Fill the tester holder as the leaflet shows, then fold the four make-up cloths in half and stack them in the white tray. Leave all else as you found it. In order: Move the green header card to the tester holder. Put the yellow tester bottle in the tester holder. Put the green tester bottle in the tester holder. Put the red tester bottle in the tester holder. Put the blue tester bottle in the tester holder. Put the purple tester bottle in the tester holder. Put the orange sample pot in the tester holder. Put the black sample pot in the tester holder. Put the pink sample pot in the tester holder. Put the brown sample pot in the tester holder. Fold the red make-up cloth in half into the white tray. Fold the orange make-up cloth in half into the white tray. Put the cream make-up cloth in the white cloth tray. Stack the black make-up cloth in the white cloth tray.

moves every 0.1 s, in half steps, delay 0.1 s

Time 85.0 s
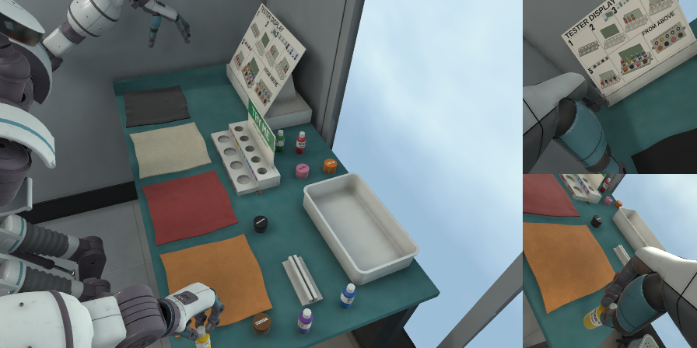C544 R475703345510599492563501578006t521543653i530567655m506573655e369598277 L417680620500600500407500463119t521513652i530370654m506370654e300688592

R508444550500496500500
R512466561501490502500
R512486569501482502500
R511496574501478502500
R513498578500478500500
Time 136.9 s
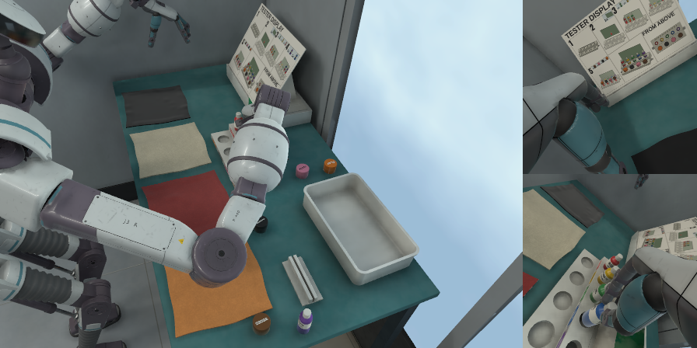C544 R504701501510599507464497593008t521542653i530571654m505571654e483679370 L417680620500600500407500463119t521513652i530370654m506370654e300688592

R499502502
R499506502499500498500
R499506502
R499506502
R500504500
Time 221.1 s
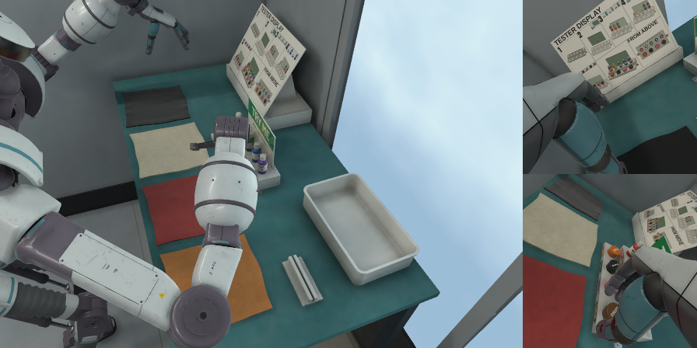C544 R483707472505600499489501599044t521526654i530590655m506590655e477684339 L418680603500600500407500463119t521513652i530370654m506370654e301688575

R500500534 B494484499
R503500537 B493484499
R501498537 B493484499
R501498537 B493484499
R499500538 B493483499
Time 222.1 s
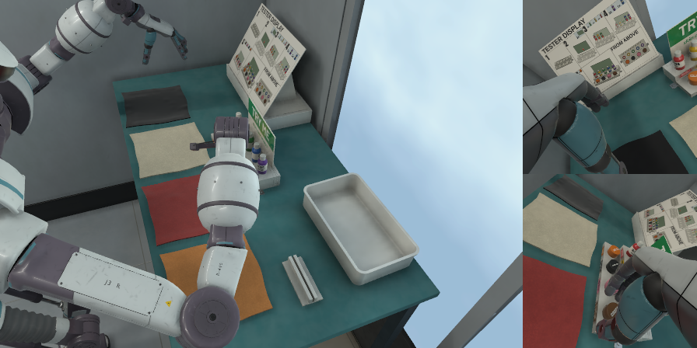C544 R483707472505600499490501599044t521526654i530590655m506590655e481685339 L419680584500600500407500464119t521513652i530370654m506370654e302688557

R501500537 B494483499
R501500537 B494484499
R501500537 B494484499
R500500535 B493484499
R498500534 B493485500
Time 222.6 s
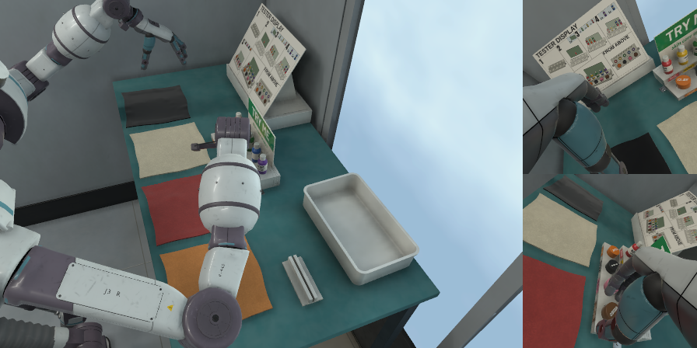C544 R484707472505600500489501599044t521526654i530590655m506590655e481686339 L419680575500600500407500464119t521513652i530370654m506370654e302688548

R499498532 B494485499
R501500533 B494486499
R501500533 B495486499
R500502529 B495487500
R500498527 B495487500
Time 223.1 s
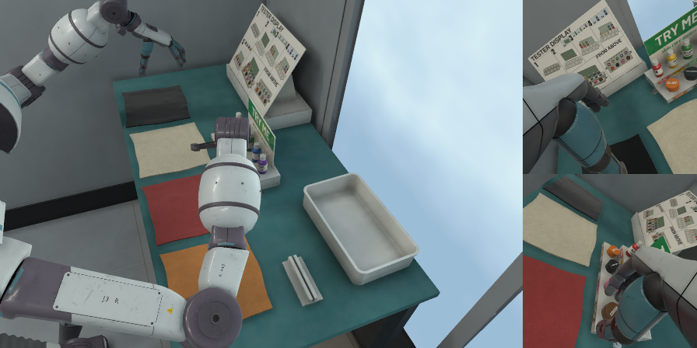C544 R484707472505600500490501599044t521526654i530590655m506590655e482685339 L420680567500600500407500464119t521513652i530370654m506370654e303688541

R502500527 B495488499
R501500525 B495489499
R499500523 B496490499
R500500521e503492518 B496491500
R500500521 B497492500
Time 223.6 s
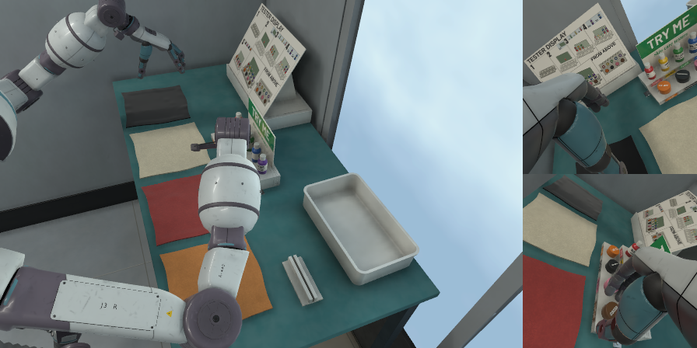C544 R484707472505600500490501599044t521526654i530590655m506590655e481685338 L420680560500600500406500465119t521513652i530370654m506370654e303688535

R501500516 B497492500
R500500515 B497493500
R501500512 B497494499
R499500511 B498496499
R499500511 B499496500
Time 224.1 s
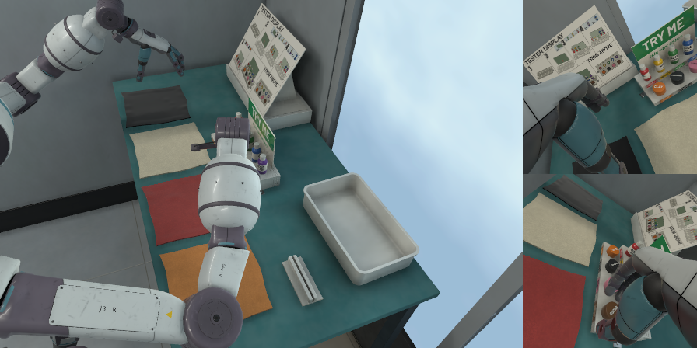C544 R484707472505600500490501599044t521526654i530590655m506590655e481684338 L420680556500600500406500465119t521513652i530370654m506370654e303688531

hold
R501500504 B499498500
hold
hold
R498500501
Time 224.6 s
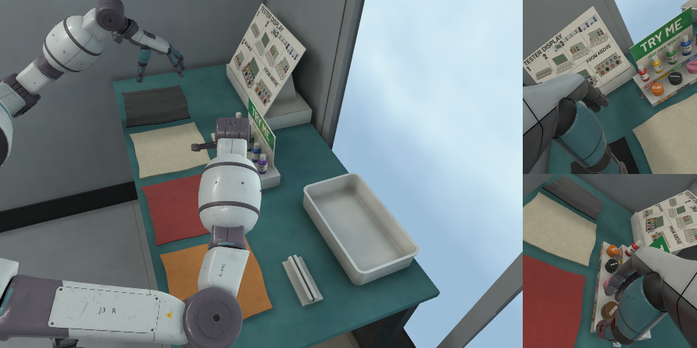C544 R484707472505600500490500599044t521526654i530590655m506590655e481684338 L420680555500600500406500465119t521513652i530370654m506370654e303688530

hold
hold
hold
hold
R496500495500504500500t500497500i500503500m500503500 L502504491t500497501i500503501m500503500
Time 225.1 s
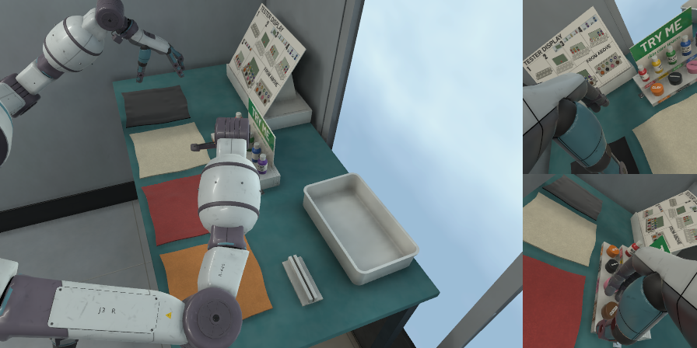C544 R484707472505600500490500599044t521526654i530590655m506590655e481684338 L420680555500600500406500465119t521513652i530370654m506370654e303688530

R493502490500510500500t500495500i500506500m500505500 L506510479500502500500t500494501i500507501m500507500
R488504481500516500500 L509518466t500490501i500510501m500510500
R484504475501520502500 L512522457500504500500t500489501i500510500m500511500
R481504472501522502500 L514526448500504500500t500489500i500509500m500511500
R479504471501526502500 L516528443500506500500t500490500i500510500m500511500
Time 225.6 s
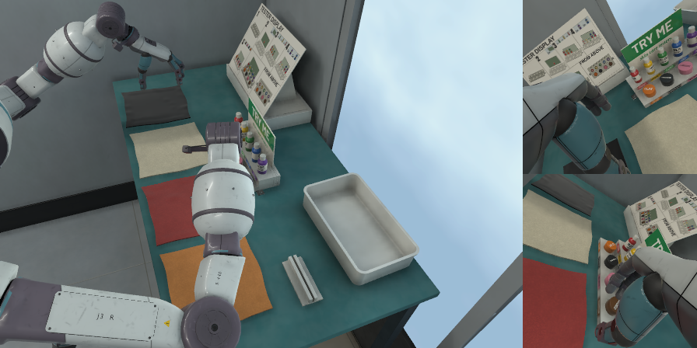C544 R481707467504600500504500600054t521521654i530596655m506595655e481686333 L422684547500600500406500467096t522500654i530384655m506383654e303691529

R478506469500528500500 L516530441500506500500t500490500i500511500m500511500
R478506469500528500500 L516530441t500490500i500510500m500511500
R478504469501526502500 L516528441500504500500t500489500i500510500m500511500
R478506469501526502500 L516530441500506500500t500490500i500510500m500511500
R480506466501526502500 L518530440t500492500i500504500m500505500
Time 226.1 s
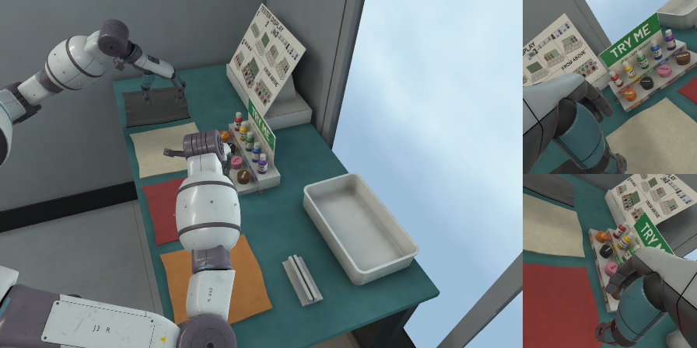C544 R475709459503600500528500596054t521521654i530596655m506595655e478691326 L426692532500600501404500471064t522485654i530400655m506400655e303695527

R478506469500526500500 L518530440498504499500t500498500i500504500m500504500e510520491
R478506469500528500500 L516528441499506498500t500498500e512522490
R478506469500528500500e494510485 L515530439500506500500i500503500e512520490
R478506469501526502500 L516530441500506500500t500490499i500508499m500504499
R478504469501526502500 L516530441t500499500i500501500m499500500
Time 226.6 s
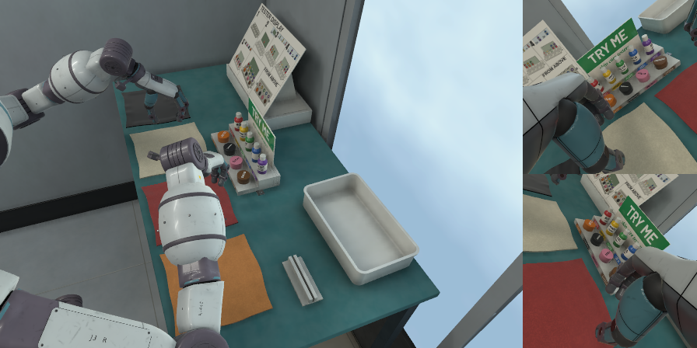C544 R470710451502600500551499586054t521521654i530596655m506595655e476695321 L431700516500600500403500475053t522479653i530406655m506405654e306699525

R478506469499526502500 L516530441498504501500m500499500
R479504471498528501500 L516528441500506500500i500496500
R482506476498528501500 L516530443500506500500
R485506479500526500500 L516530441500506500500
R486506481500526500500 L516532443499506498500
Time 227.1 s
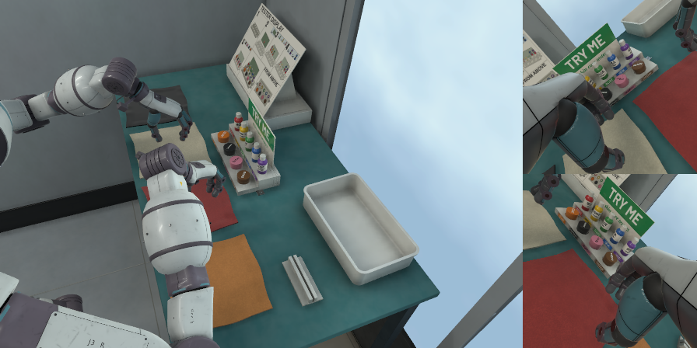C544 R465712444501600500570499571054t521521654i530596655m506595655e473699320 L435707501500600500402500480055t521480654i530404654m506404654e311703523

R486508481501526502500e494512508 L516534443499506498500
R485510479499526502500 L516540447498504501500
R485516477498522501500 L515544452
R482534476498514501500 L513552459500502500500
R482552474 L510556464
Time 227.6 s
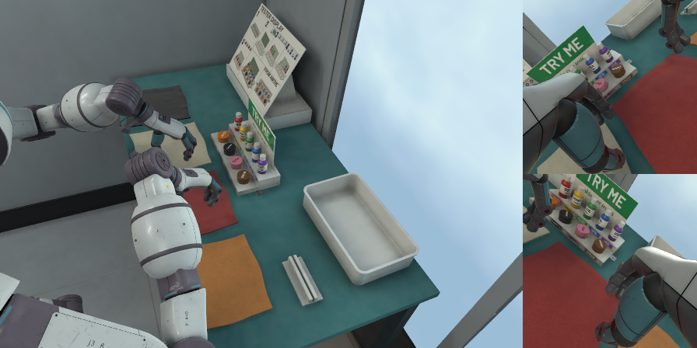C544 R461716438500600500583500556054t521521654i530596655m506595655e471704320 L439718488500600500401500483055t521480654i530404654m506404654e315711519

R488562481 L510554470
R493560492e481520472 L510550476
R498550499e486512481 L508540485e495526476
R500536500 L503530491
R498520501 L500516494
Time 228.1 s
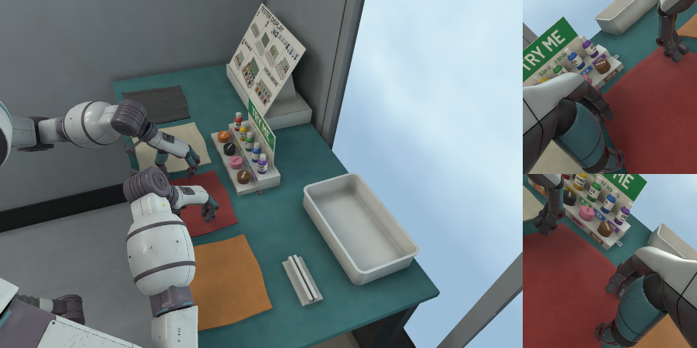C544 R459729436500600500583501556054t521521654i530596655m506595655e466709314 L441730482500600500401500483055t522480654i530404654m506404654e314717513

R500506500
hold
hold
L502502501
R502502499 L502504501
R502506501 L502506499
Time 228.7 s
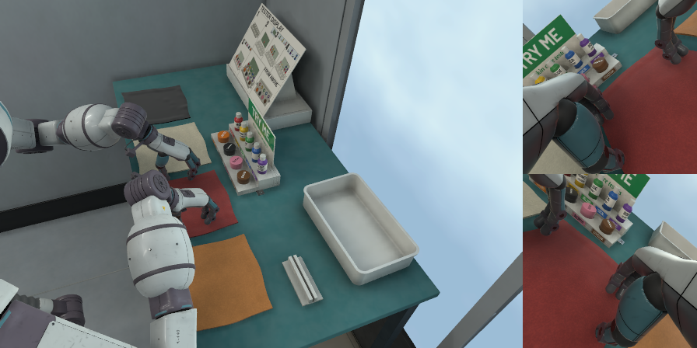C544 R459730436500600500583500556054t521521654i530596655m506595655e466709313 L441730482500600500401500483055t521480654i530404654m506404654e314718513

R502508501 L504506499
R503508503 L504508499
R504508501 L504508501
R502506501 L504506501
R502504499
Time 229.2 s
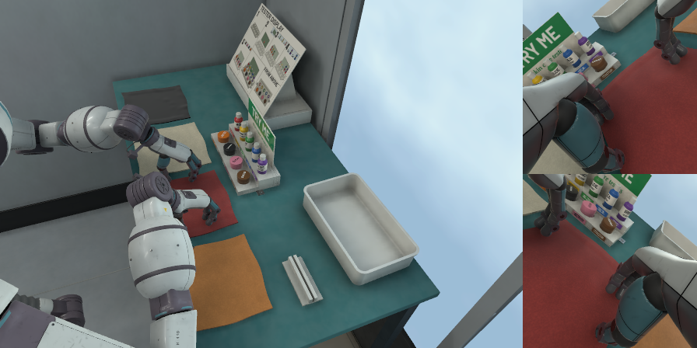C544 R460732436500600500583500556054t521521654i530596655m506595655e465710313 L442732482500600500401500483055t521480654i530404654m506404654e314718512

L502502499
L500502500
hold
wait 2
R500504500 L500502500
R500506500 L500504500
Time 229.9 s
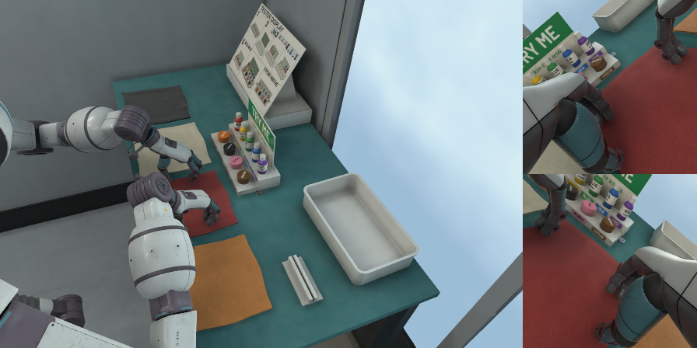C544 R460732436500600500583500556054t521521654i530596655m506595655e465710313 L442733482500600500401500483055t521480654i530404654m506404654e314719512

R500508500 L500506500
R500506500 L500506500
R500506500t500499500m500501500 L500508500
R500506500500500500500 L500508500
Ri499500500 L500508500
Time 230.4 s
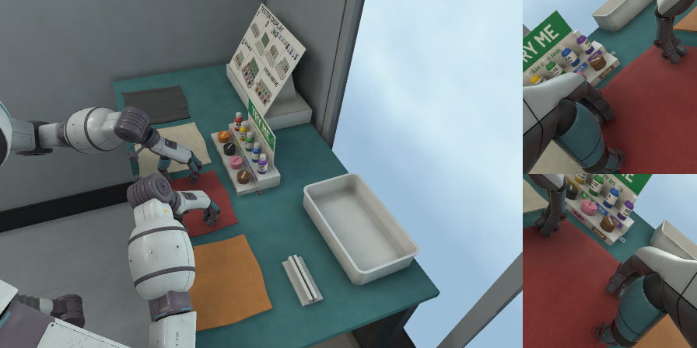C544 R460733436500600500583500556055t521521654i530596655m506595654e465710313 L442734482500600500401500483055t521480654i530404654m506404654e314719511

Rt500499499m500501500 L500508500
hold
R500508500
Rm500501500
Lt500500499
hold
Rt501499501i500499500
Rt501501501i500498500m500500501 Lt500498500i500501500m500501500
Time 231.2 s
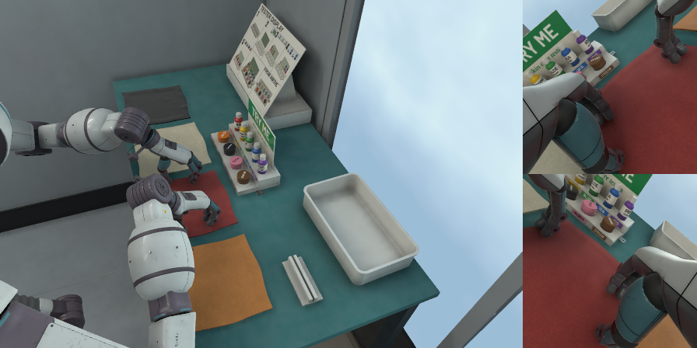C544 R460733436500600500583499556055t521520653i530596655m506596654e465710312 L442734482500600500401500483055t521480653i530404654m506404654e314719511

Rt500504501i500495500m500496501 Lt500495500i500505500m500505500
Rt500505500
Ri500495500m500495500
Rt500505500i500494500m500494500 Li500501500m500505500
R500506500t500505500m500499500 Lt500496500m500505500
Rt500505500i500494500 Lm500505500
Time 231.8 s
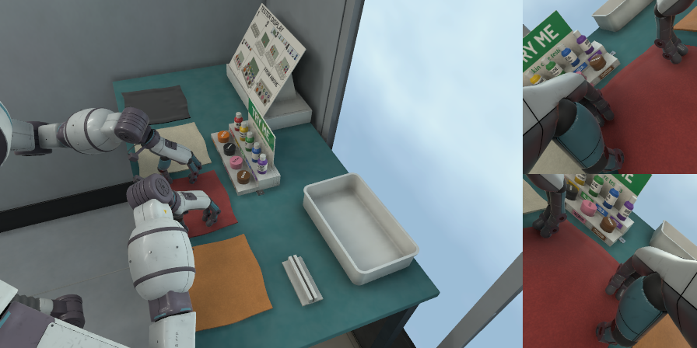C544 R461733436501600500583499556049t521523653i530592655m506594655e465710313 L442734482501600500401501483051t521479653i530405655m506409654e314719511

Rt500505499i500493499 Lt500496500m500505500
Rt500505500 Lt500495500m500505500
R500508500t500505500i500493500 Li500501500m500506500
Rt500504500 Lt500495500m500501499
Rt500506500i500494500 Lt500495500m500501499
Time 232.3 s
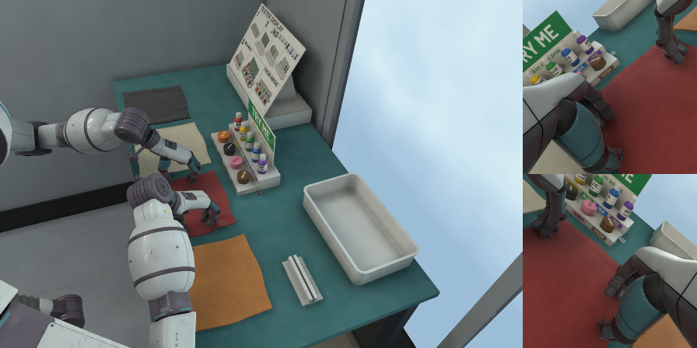C544 R461733436500600500583499556043t521527654i530587655m506594655e465710313 L442734482501600501401501483048t521477653i530405655m506412655e314719511

Ri500498499 Lt500495500
Rt500506500 L501506502t500494500m500501500
Rt500507499 Lt501494499i500503499m500502499
Lt501483496i500511498m500506498
R500506500t501507498i500494499m500497499 Lt502473493i500518497m500510497
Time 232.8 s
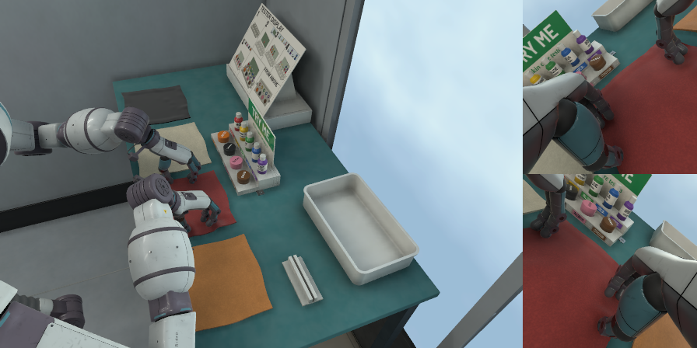C544 R461733436500600500583499556038t521532654i530588655m506594655e465710313 L442734482500600500401500483042t521472653i530407654m506412654e314719511

Rt502517495i500487497m500493498 L500506500t502472492i500518496m500510497
Rt503526492i500481495m500490498 L500506500t502480494i500514497m500509498
R498506499t502524492i500481495m500491498 Lt501489497i500511498m500507499
R498506499t501516495i500486496m500493499 L498504501i500509499m500506500
Rt501510497i499488497m500495499 L498506501t501494499i500510498m500506500
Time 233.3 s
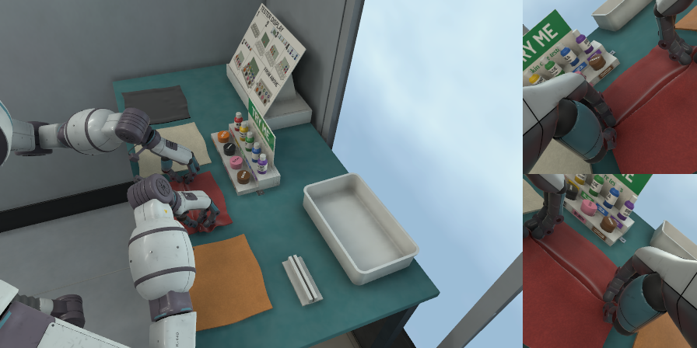C544 R461733436500600500583500556005t523554647i530575652m506584652e465711313 L443735482500600500401500483002t523446647i530423652m506425652e314719511

R499506498i499487496m500495499 Lt501492498i499511497m500506499
Rt501511496i499486496m500495499 Lt501490497i499512497m500507499
R499508498t501512495i500485495m500495499 Lt501490497i499513497m500507499
Ri500484495 L496508501t501489496m500508498
Rt501513495m500496500 Lt501488496i500514496m501508498
Ri499483495 Lt501487495i500515495m501509497
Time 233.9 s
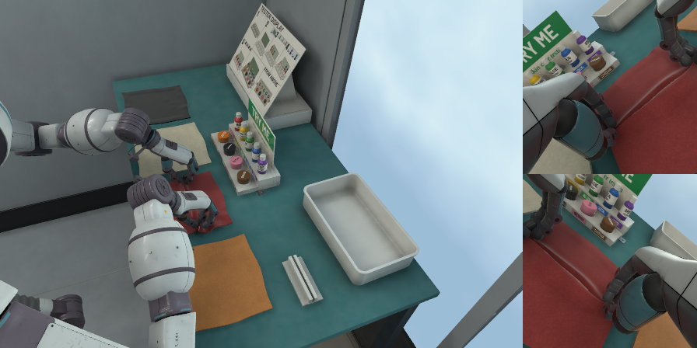C544 R461733436500600501583499556001t524555648i531575654m506579652e465711312 L443734482501600500401501483000t523445648i529424653m506428653e314719511

Rt501514494i499483494m501496499 L496508501499498502500
Rt501515494i499482494m501495498 Lt501486495m500509497
R498508499 Li499515495
R498506499m500496499 Lt501486494m500510496
Rt501516493i499481493m500496499 L496508501t501485494i500516495
Lm501510496
L496508501
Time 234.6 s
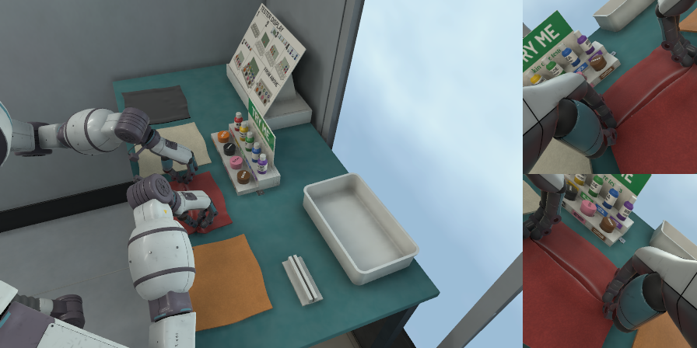C544 R461733436500600501583499556000t524555649i530574654m506577652e465711313 L443734482501600500402501482000t524445649i530425654m505429654e314719511

Rm500496498 Lt501484493i499517494m501510496
Rt501517493
hold
Rm500496499
Ri499480493 L496508499m500510496
Rm500495499
R500506500
Rt501518492i499480492m500495498 L498508501t501483493i499517494m501510496
R499508498i499480492
Rm500495498 Lm501510496
Lt501482492i499518493m501511495
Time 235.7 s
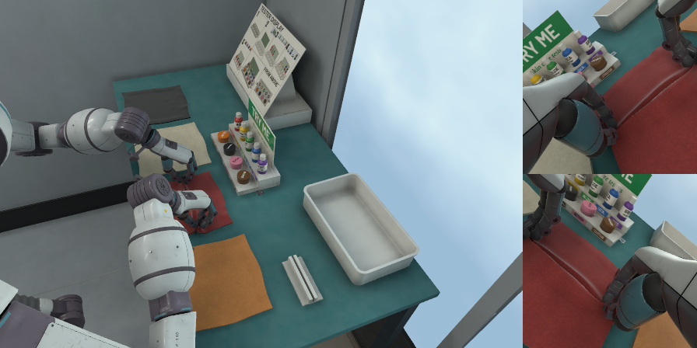C544 R461733436500600501583499556000t523555650i530574655m506575653e465711313 L443734482501600500402501482000t523445650i529426654m505431654e314719511

Ri500479492
L496508501
hold
R499506498
R498502499 L498502501
R500494500 L498496501
R500486500 L498486501
R500476500 L499474502
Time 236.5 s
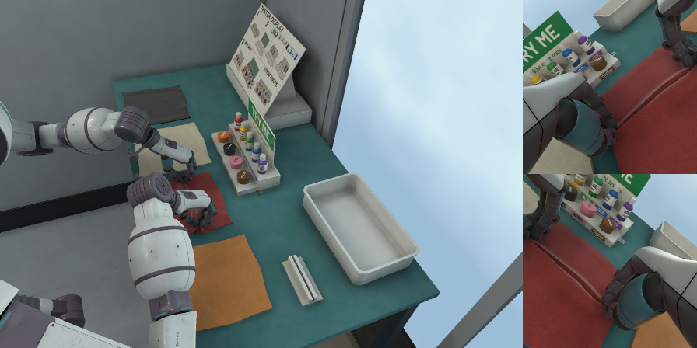C544 R461731436500600500583500556000t522561648i530569653m506571651e465710313 L442733482500600500402500482000t523445650i529427654m505432654e314719512

R500468500m500498500 L501466502
R502462501 L502464499
R502462501 L502464499
R502464501t504513494i499483493e516482512 L502462501
R502466501t501486506i499502501m500504503 L502464501
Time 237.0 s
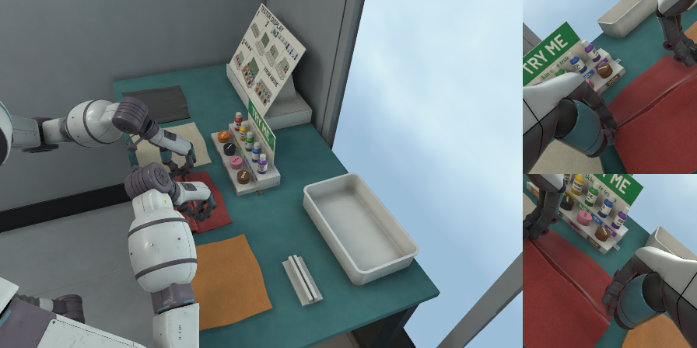C544 R461722436500600500583500556000t520561648i531569654m506571652e468707316 L443723482500600500402500482000t523445650i529428654m505433654e319717515

R502476499t501490506i499498501m500500503 L502476501
Ri499497501 Lm501509496
Rt501498501i500495500m500496500
R500500500t501501500i500496500m500495500
Rm500495500 L500500500
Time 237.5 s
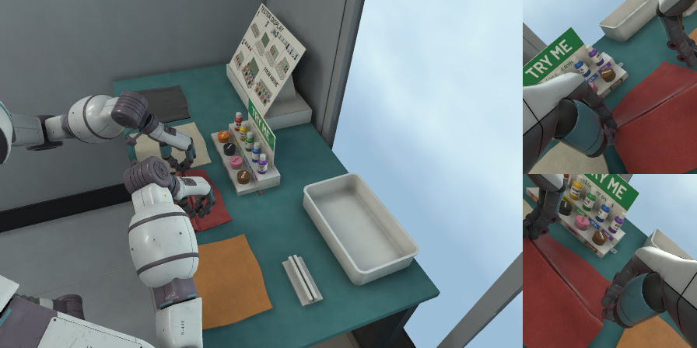C544 R461719436500600500583500556000t521550653i530567655m506569654e469706317 L443720483500600500402500482000t523445650i529428654m506433654e321716516

Rm500495500
Rt500499500i500500499m500501500
R498504501t500489501i500513502m500512501
R499506502500502500500t500476500i500522500m500522500
R497508503t500473500i500525500m500524500
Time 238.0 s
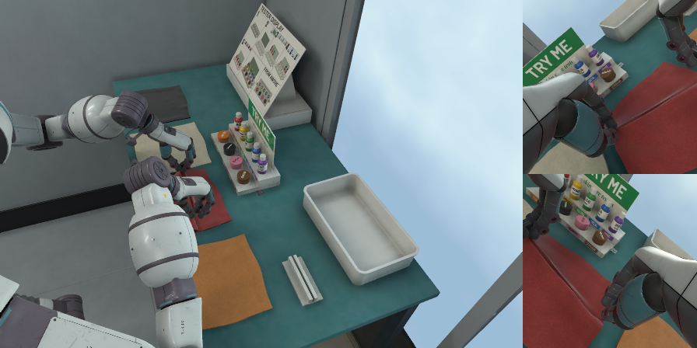C544 R461720437500600500583500555025t521535654i530581656m506581655e469706317 L443720483500600500402500482000t523445650i529428654m506433654e321716516

R497510503500504500500t500481499i500517498
R495512504500504500500i500509499m500509500
R495514504500504500500
R495514506500504500500
R497514505500504500500
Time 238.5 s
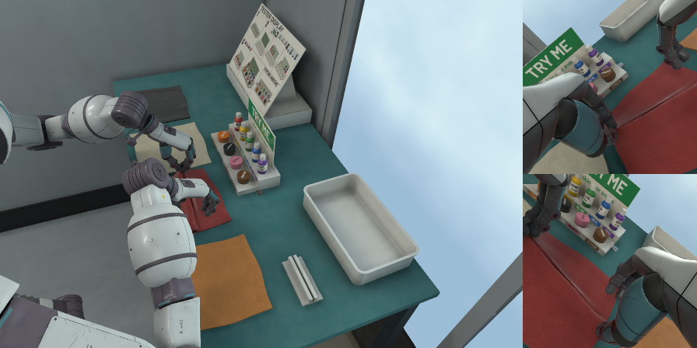C544 R460723438500600500585500552051t521522653i530594655m506594655e468708319 L443720483500600500402500482000t523445650i529428654m506433654e321716516

R497512503500504500500
R497512503500504500500
R497512503
R497514503499502498500
R498514501
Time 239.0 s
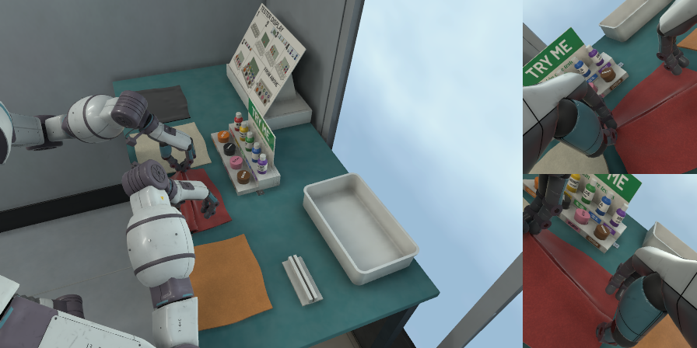C544 R459726438500600500587500550052t521522653i530594655m506594655e466710320 L443720483500600500402500482000t523445650i529428654m506433654e321716516

R498514501
R498514501
R498514501
R500514500
R500514500e500500494
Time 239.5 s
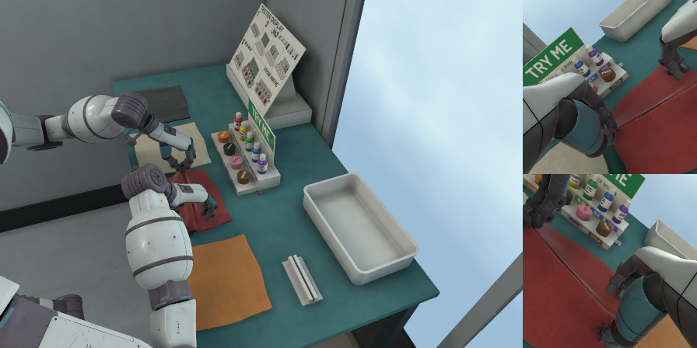C544 R459729439501600500587500550052t521522653i530594655m506594655e465712319 L443720483500600500402500482000t523445650i529428654m506433654e321716516

R500514500
R500510500
R500508500
hold
hold
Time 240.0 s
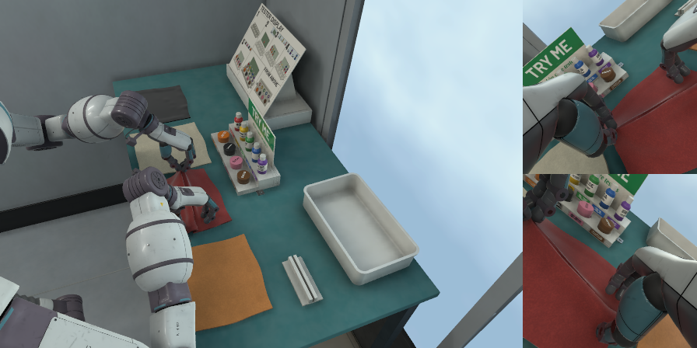C544 R459732439500600500587500550052t521522653i530594655m506594655e465712318 L443720483500600500402500482000t523445650i529428654m506433654e321716516

hold
R500502500
R500504500
R500506500
R500506500
R498506501
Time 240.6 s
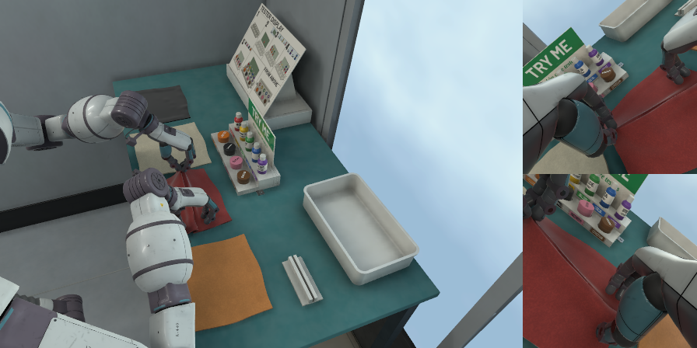C544 R459733439501600500587500550052t521522653i530594655m506594655e464712318 L443720483500600500402500482000t523445650i529428654m506433654e321716516

R498506501
R500506500t501500500
R500506500i500501500
Rm500501500
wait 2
Rt501503500i500497500m500497500
Rt500505500i500495500m500495500
R500504500
Rt500505500i500495500m500495500
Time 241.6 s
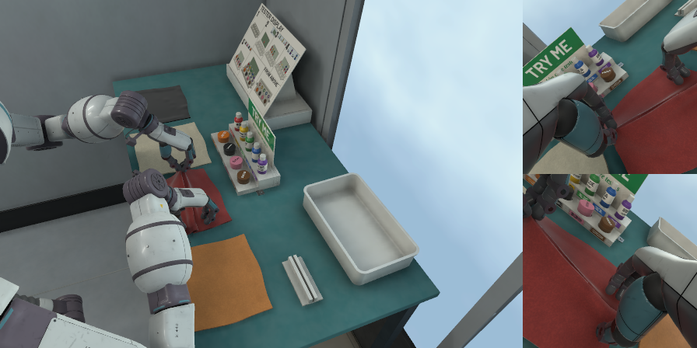C544 R459733439501600500587499550048t521524653i530592655m506592655e464712318 L443720483500600500402500482000t523445650i529428654m506433654e321716516

Rt500505500i500494500m500495500
Ri500494500m500495500
Rt500505500i500494500m500494500
Rt500505500i500493500m500494500
Rt500505500i500493500m500494500
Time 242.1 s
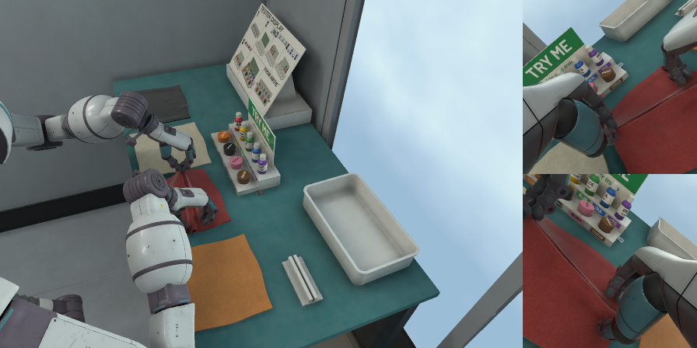C544 R459733439501600500587499550038t521528654i530586655m506587655e464712318 L443720483500600500402500482000t523445650i529428654m506433654e321716516

R498504499t500506499i500493499m500493499
Rt500506499i500492499m500497499
Ri500493499m500499499
Rt500504500
Ri500494500
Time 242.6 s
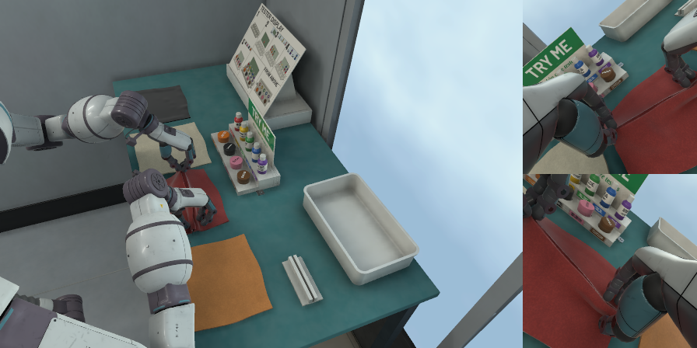C544 R459733439501600500587499550026t521534653i530577655m506584654e464712318 L443720483500600500402500482000t523445650i529428654m506433654e321716516

Rt500504500
Rt500505500i500494500
Rt500505500i500497499
Rt500505500
Rt500506500
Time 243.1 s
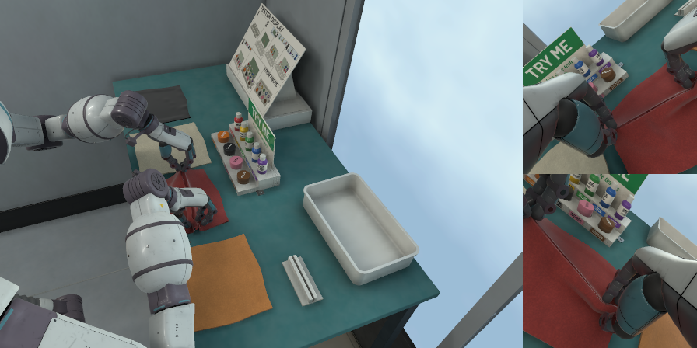C544 R459733439501600500587499550021t521538654i530575656m506584654e464712318 L443720483500600500402500482000t523445650i529428654m506433654e321716516

Ri500498499
Rt500507499
Rt500508499
Rt500505499
Rt501511496i500492497m500497499
Rt502522492i500484495m500493498
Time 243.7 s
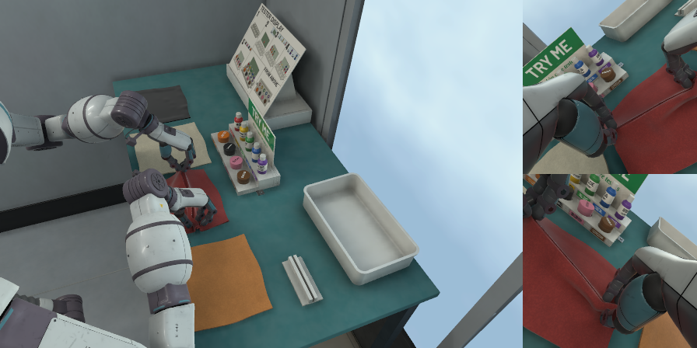C544 R459733439501600500587499550017t521542654i530576655m506584654e464712318 L443720483500600500402500482000t523445650i529428654m506433654e321716516

Rt504530488i499478492m500490497
Rt504528489
Ri499482493
hold
R500504500m501495498
hold
Rt505524490i499481493
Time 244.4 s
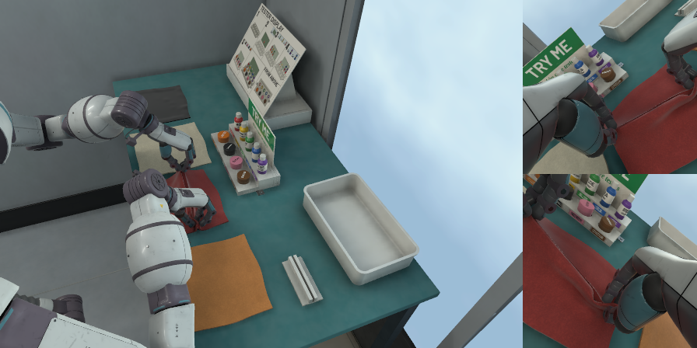C544 R459733439501600500587499550005t519549652i530572654m506578653e464712318 L443720483500600500402500482000t523445650i529428654m506433654e321716516

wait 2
R500498500 L500496500
R499492498t505525490 L500492500
R499484498 L500488500
R501478498m500494498 L500484500
R501472498 L500480500
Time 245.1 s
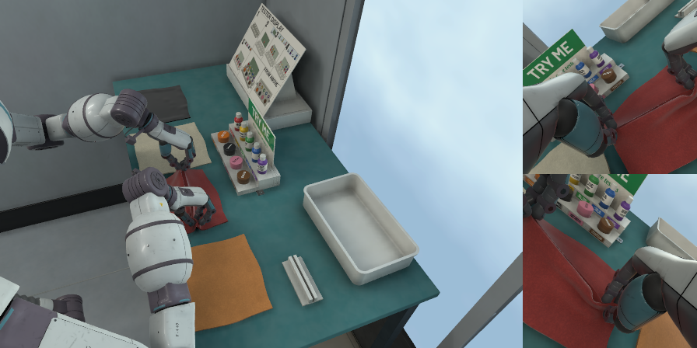C544 R459730438501600500587500550005t519549652i531572655m506578653e465712319 L443718482500600500402500483000t523445650i529428654m506433654e322715516

R501468498 L501478502
R501468498 L502478501
R503468497e512484507 L502478501
R503468495e512482507 L502478501
R503466495e512484507 L502476501
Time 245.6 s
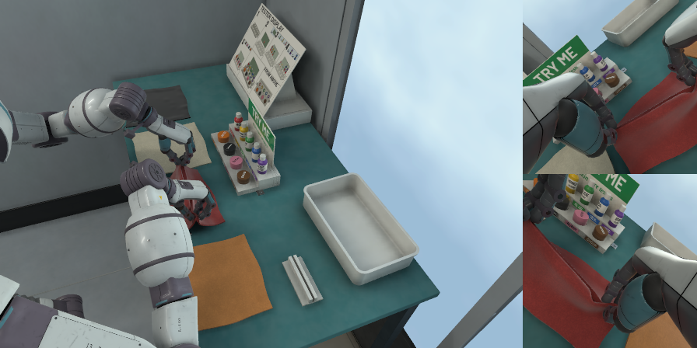C544 R459722437501600500587499550005t519549652i531572655m506578653e467709320 L443712483500600500402500483000t523445650i529428654m506433654e326714518

R501468498e509488510 L504478501
R502468499e510488512 L504480501
R502468499e510486512 L505478503
R504468501e512486511 L506478500
R504468501e510486512 L508478500
